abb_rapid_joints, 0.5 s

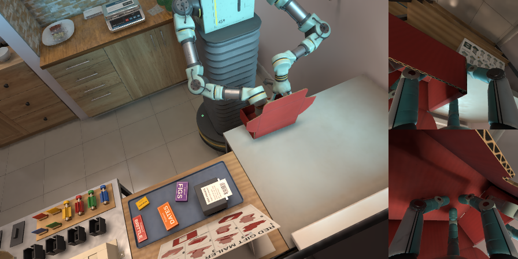R joints 49 12 -63 77 87 -91 -12, 504 38 801, 0 38 -92, -3 92 38, 22, tips 0 -17 144, 17 10 147, -18 10 147. L joints 50 34 -77 112 73 -106 79, 458 138 812, 29 1 -96, -84 48 -25, 41, tips 0 29 146, 27 -15 145, -23 -12 145. Torso joints 424. Base. Camera 1108 -426 1802, -57 6 -82, 32 93 -16
T_ROB_R: MoveAbsJ [48.6,11.7,-62.8,77.4,87.4,-91.0,-12.2], vmax, fine, tool0;
T_ROB_R: g_MoveTo 22.1;
T_ROB_R: Set_thumb [0.0,-16.9,144.5];
T_ROB_R: Set_index [17.4,10.1,146.7];
T_ROB_R: Set_middle [-17.5,9.8,146.5];
T_ROB_L: MoveAbsJ [49.7,33.8,-77.5,112.1,72.6,-106.3,79.4], vmax, fine, tool0;
T_ROB_L: g_MoveTo 41.4;
T_ROB_L: Set_thumb [0.0,29.0,145.5];
T_ROB_L: Set_index [26.8,-15.4,144.7];
T_ROB_L: Set_middle [-23.3,-11.8,144.9];
Set_torso [424.1];
Set_base [0.0,0.0,0.0];

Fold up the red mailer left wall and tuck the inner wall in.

T_ROB_R: MoveAbsJ [47.3,11.5,-62.8,75.6,86.4,-89.7,-14.3], vmax, fine, tool0;
T_ROB_R: g_MoveTo 43.7;
T_ROB_R: Set_thumb [0.0,-49.4,152.4];
T_ROB_R: Set_index [16.9,9.8,146.8];
T_ROB_R: Set_middle [-17.8,9.5,146.9];
T_ROB_L: MoveAbsJ [49.6,33.5,-77.4,111.8,72.5,-105.9,79.2], vmax, fine, tool0;
T_ROB_L: g_MoveTo 15.7;
T_ROB_L: Set_thumb [0.0,14.2,141.5];
T_ROB_L: Set_index [12.0,-7.4,140.5];
T_ROB_L: Set_middle [-7.1,-3.7,139.2];
